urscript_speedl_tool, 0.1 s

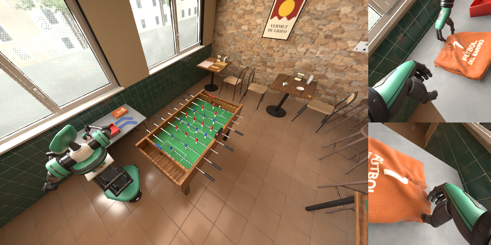R -1477 1409 1024, 0 100 0, -88 0 -47, 43, tips 15 17 124, 21 76 125, 4 75 125, -12 73 122, -27 76 110. L -1524 1317 734, 0 100 1, 42 1 -91, 41, tips 15 -19 124, 21 -75 125, 4 -75 125, -13 -75 122, -27 -77 109. Base. Camera 1436, -4 74 67, 100 6 0

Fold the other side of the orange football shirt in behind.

speedl(in_tool([0.000, 0.000, 0.000, 0.00, 0.00, 0.00]), a=5) # right
rq_move(146) # right
set_thumb([0.000, 0.000, 0.000]) # right
set_index([0.000, 0.000, 0.000]) # right
set_middle([0.000, 0.000, 0.000]) # right
set_ring([0.000, 0.000, 0.000]) # right
set_little([0.000, 0.000, 0.000]) # right
speedl(in_tool([0.000, 0.000, 0.000, 0.00, 0.00, 0.00]), a=5) # left
rq_move(147) # left
set_thumb([0.000, 0.000, 0.000]) # left
set_index([0.000, 0.000, 0.000]) # left
set_middle([0.000, 0.000, 0.000]) # left
set_ring([0.000, 0.000, 0.000]) # left
set_little([0.000, 0.000, 0.000]) # left
set_base([0.000, 0.000, 0.00])
